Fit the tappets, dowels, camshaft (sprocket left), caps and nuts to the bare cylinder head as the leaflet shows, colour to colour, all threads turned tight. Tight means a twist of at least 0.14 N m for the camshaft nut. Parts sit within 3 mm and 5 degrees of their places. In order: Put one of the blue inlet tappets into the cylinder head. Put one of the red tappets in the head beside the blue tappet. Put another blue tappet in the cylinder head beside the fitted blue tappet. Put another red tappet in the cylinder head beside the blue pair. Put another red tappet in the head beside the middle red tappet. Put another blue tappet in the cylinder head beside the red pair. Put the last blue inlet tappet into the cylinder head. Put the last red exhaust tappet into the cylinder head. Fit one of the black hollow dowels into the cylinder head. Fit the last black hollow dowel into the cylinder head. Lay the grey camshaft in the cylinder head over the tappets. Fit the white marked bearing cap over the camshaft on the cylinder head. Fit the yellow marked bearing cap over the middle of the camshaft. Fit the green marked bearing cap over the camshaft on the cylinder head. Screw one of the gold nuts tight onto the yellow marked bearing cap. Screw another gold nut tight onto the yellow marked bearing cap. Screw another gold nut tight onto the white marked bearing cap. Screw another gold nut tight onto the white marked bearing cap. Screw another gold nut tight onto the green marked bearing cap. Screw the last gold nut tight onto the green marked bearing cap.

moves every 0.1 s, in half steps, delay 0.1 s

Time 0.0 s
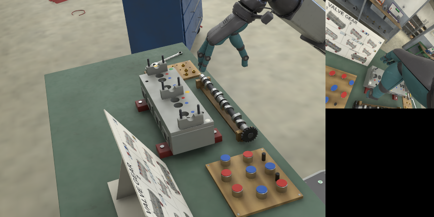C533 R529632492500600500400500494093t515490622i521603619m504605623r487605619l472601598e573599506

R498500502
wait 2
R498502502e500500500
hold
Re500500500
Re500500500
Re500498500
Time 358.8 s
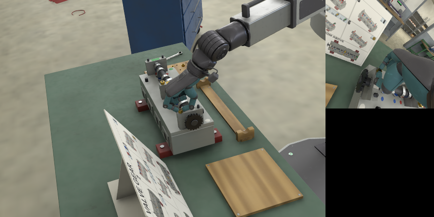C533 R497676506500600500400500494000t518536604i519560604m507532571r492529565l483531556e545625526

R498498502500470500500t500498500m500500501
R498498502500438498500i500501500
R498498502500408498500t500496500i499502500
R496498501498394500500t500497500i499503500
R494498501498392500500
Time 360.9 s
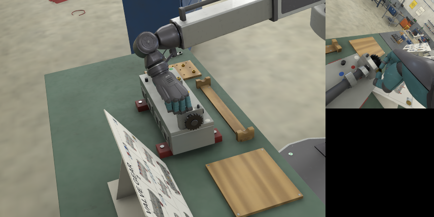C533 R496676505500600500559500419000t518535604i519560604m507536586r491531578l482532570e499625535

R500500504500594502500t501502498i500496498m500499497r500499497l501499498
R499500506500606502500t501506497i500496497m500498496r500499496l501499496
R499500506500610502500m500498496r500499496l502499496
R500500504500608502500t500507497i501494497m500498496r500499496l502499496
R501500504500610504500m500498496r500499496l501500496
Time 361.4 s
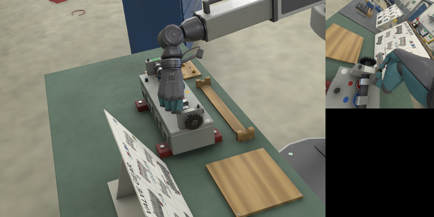C533 R496677505501600501480501402000t518535603i519559603m507535583r492530575l483531566e520625544

R501500504500610504500t500506497m500499496r500499496l501499496
R502500502500610504500m500499496r500499496l501499496
R502500502500608502500m500499496r500499496l501500496
R502500502502600502500m500499496r500499496
R500500500501562504500m500499496r500499496
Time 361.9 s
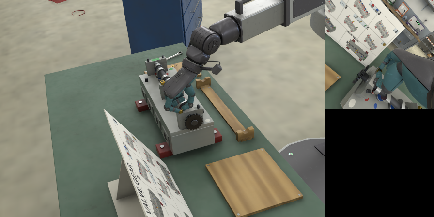C533 R497676506502600499405501468000t518536604i519559603m507533577r492529570l484530560e542625533

R500500502501522504500m500499496r500500496l500500498
hold
Rm500500497r500500497
Rt500504498i501496498
R498502500500496500500t500501499i500499499m500500501r499500500
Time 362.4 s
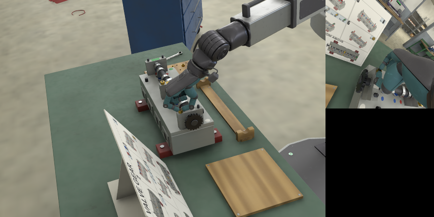C533 R497676506499600500400499496000t518536604i519558603m507532572r492528566l484531557e545625526

R498500500500490498500t500499500i500501500r500500501
R498500502500480498500
R498500502500470500500t500498500
R498498502500458500500t500498500i500501500
R496498501500450500500t500496500i499503501
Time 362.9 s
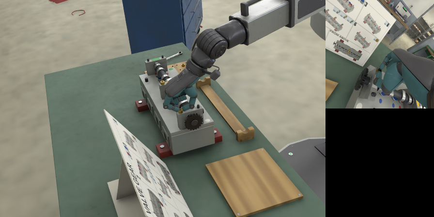C533 R497676506500600500402500481000t518535604i519559603m507532573r492528567l484531557e544625529

R496498501500446500500i499504501
R496500501500442498500m500500502r500500501l500500502
R498500500498422498500m500501503r499502505l499500506
R496500501498402498500m500503510r500501505l499501510
R494500501498392498500r500500505
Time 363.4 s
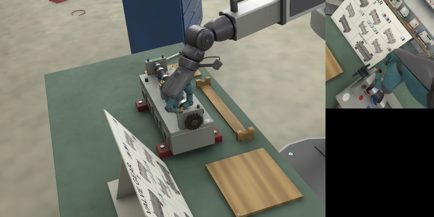C533 R497676505500600501428501430001t518531604i518563604m507532574r492528568l483530559e536624539

R494500499498392498500m500502505r500500504l500501504
R496500498498390498500m499501503r500501503l500501502
R498500498499390496500m499501503l500501502
R496500500500392496500r500501502l500501502
R496500500500398496500m500501503r499501502l500501502
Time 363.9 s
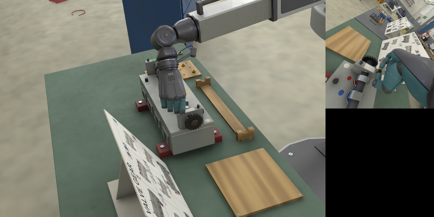C533 R496676505499600500524500403003t518531604i518564604m506535583r492530575l482532567e509625541

R498500500500436496500m500501502l500500502
Rl500500502
Rm500501501r500501501
Rl500500502
Rt500501500i500499500
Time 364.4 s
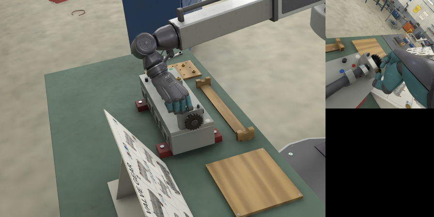C533 R496676504500600500567500425004t518531604i518564604m506536586r491531578l482532569e497625533

R500500502500502500500t500505500i501496500
R500500502500504500500
R498500502500508500500i501496499
R498500502500516500500t499498500i500495499
R500500502500536500500t500502498i500495498m500500499r500499499
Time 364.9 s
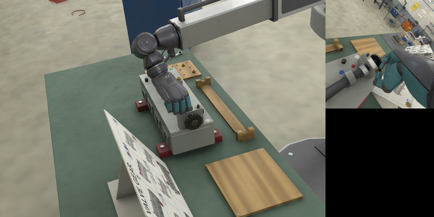C533 R496676504500600500563500422000t518535604i519560604m506536587r491532579l482532570e498625534

R498500504500554500500t501513492i502487491m500499496r500499496l501500497
R497500506500562502500t504523485i505480484m500498496l502499496
R497500506498564502500t504525483i505479482m500498496r500499496
R500504504498554500500t504526481i503479484m500498496r500499496l502499496
R500506504500542500500t504527479m500498496r500499496l501499496
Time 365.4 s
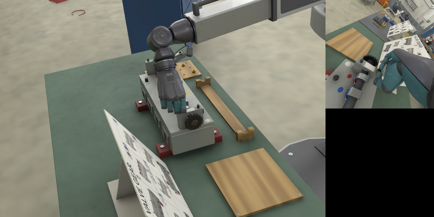C533 R496676505500600500515500401000t517536604i520557602m506534582r491531575l483531566e509625542

R500510502500536502500i505479483m500499496r500499496l501499496
R500514502500540502500i505478482m500499496r500499496l501499496
R500514502500566500500m500499496r500499496l501500497
R501514504500594500500m500499496r500499496
R501514504502604500500t506526478m500499496r500499496l500501498
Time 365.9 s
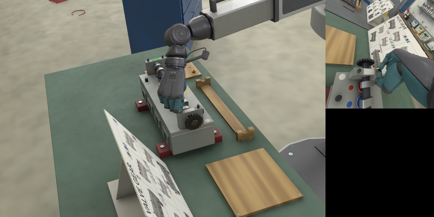C533 R496676505500600500464500407000t516537605i520557603m506532576r492529570l484530560e522625544

R502514502500600500500t505525479i505477480m500499496r500499496
R500514502500560502500
R498514502m500500497r500500496l500501499
R498514502502504500500
hold
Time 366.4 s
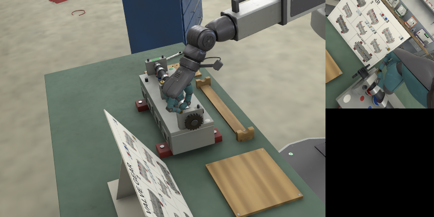C533 R497676505499600499420499440000t513537605i520558604m507532571r492528566l483531557e538625538

hold
R498508504t507520485i503481486
R498500504t503508496i501493496r500500499
R498492504t500499500i500501500r500500501
R498482504r500500501
R498472502t500499499i500502500r499500500
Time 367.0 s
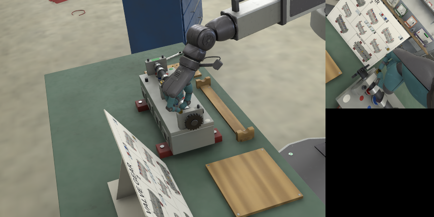C533 R497675506499600500419499441000t513537605i520558604m507532570r492528565l483531557e539624538

R499470506500502498500t501497500i499503501m500501505r500500503l500500502
R499480522500504498500t503494499i499506501m500502509r500500505l500500508
R499492542500506500500t503493500i498507501m500502511r500502508l500500506
R500498566500508500500t503495500m500503510l499500508
R501500587500512500500t502497500m500503508r500501503l499501505
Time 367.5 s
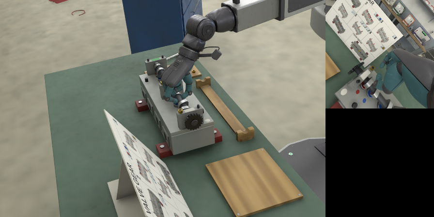C533 R497669512500600500417500444004t516530604i518565605m507534580r492529572l483531563e539619542

R502500599500514500500m500501503r500501503l500501506
R501500603500514500500m500501503r500501503
R501500605500514500500l500501503
R501500607502514498500r499501501
R501502607502514498500
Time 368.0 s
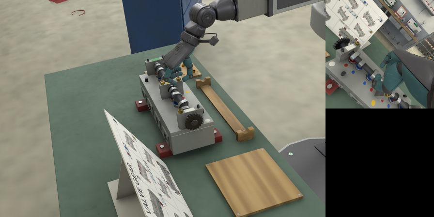C533 R498669540500600499411499455008t518528604i518567605m507536586r492531577l482532569e544619563

R501502607502514500500l500500501
R501500607502514500500
R501500607502514500500
R501500607500516498500
R501502607500516498500
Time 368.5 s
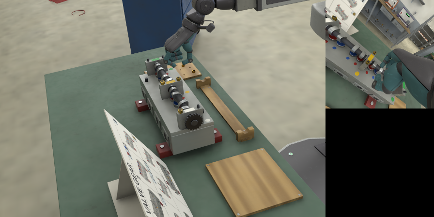C533 R498669570499600499405499468008t518528604i518567605m507536587r491532578l481532570e548619585

R501502605502514500500
R501500605502514500500
R501500607502514500500
R501502609502516500500
R501508605502516498500
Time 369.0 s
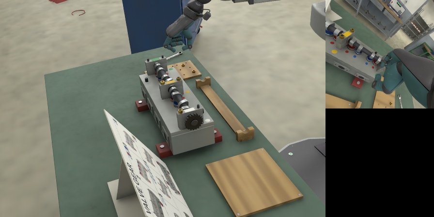C533 R499669599499600499402499482008t518528604i518567605m507536587r491532578l481532570e551619606

R499516603502514498500
R500530601502514500500
R500544597502514500500
R501556589502514500500
R500566583502516500500
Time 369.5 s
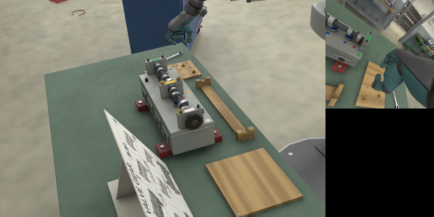C533 R500677627500600499400500495008t517528604i518567605m507536587r491532578l481532570e552624626

R500572579502516498500
R499574574502514498500
R499574572502514500500
R499574572502514500500
R501564561500512500500
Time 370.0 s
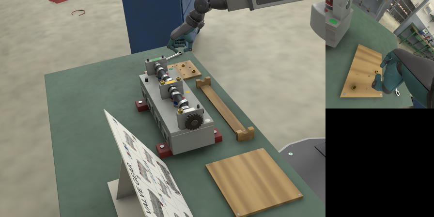C533 R500697649500600499400500509008t517528604i518567605m507536587r491532578l481532570e551640641

R500554546500508500500
R499540528502504500500
R498526514
R500512504
R498504500
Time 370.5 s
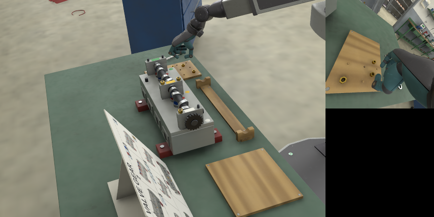C533 R500709658500600499401500514008t517528604i518567605m507536587r491532578l481532570e551651649

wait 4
R498500498
hold
R498500498
hold
hold
R500516496
R503530494500498498500
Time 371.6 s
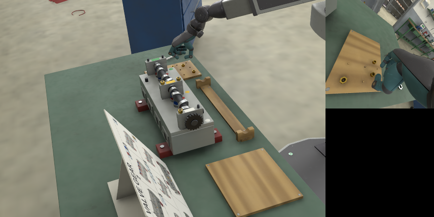C533 R500709658500600500401500514008t517528604i518567605m507536587r491532578l481532570e550652648

R505532495
R502528496
R500522498
R498520500
R498512500
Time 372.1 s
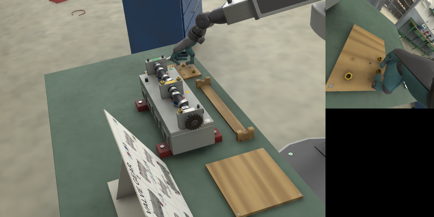C533 R501716657500600500401500514008t517528604i518567605m507536587r491532578l481532570e551658648

hold
hold
Rt500504500i500497500
Rt500505500i500496500
hold
Ri501496500
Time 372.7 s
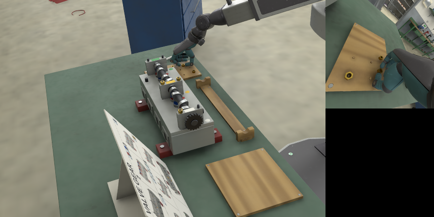C533 R501718657500600500401500514003t518532604i518564604m507536587r491532578l481532570e551659648

Rt500502500i501496500
Ri501496500
Rt500502500i500496500
Rt500499499i500499499
Rt500502498i500497498m500499498r500499498l501500499
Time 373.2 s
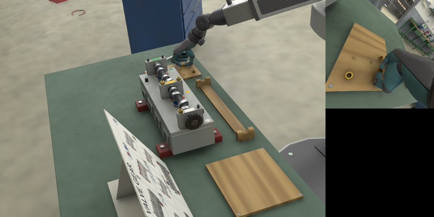C533 R501718657500600500401500514000t517534605i519559604m507536587r491532578l481532570e551659648

Rt501504497i501496497m500498496r501499496l502499496
R498496500i501497498m500498496
R498486500t501504498i501495498m500498496r500499496l502500496
R500478500m500498496r500499496l502500496
R500474498500498500500m500498496r500499496
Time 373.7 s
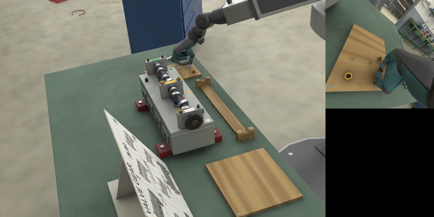C533 R501715657500600500401500514000t518535603i519559604m507534582r492530574l483531565e551658648

R499470490500492500500t500504498m500499496r500499496l501499496
R499466476500484500500m500499496r500499496l500499496
R501458458500476500500m500499496r500499496l500499496
R501448442500470500500m500499496r500499496l500500497
R502442432500466500500m500500496r500499496
